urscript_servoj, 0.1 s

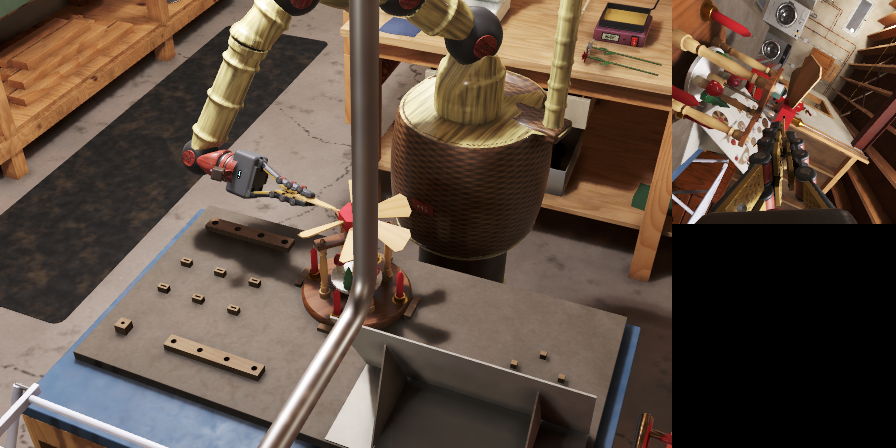R joints 31 52 18 82 56 106 82, 546 -54 228, -11 99 0, -50 -5 86, 2. Torso joints 290. Base. Camera 1538 907 1245, -59 -52 -62, -65 76 -3
servoj([0.5455, 0.9008, 0.3214, 1.4265, 0.9775, 1.8572, 1.4379])
rq_move(251)
set_torso([0.290])
set_base([0.000, 0.000, 0.0000])

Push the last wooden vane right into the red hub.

servoj([0.5453, 0.8859, 0.3229, 1.4394, 0.9715, 1.8435, 1.4483])
rq_move(255)
set_base([0.000, 0.000, 0.0001])
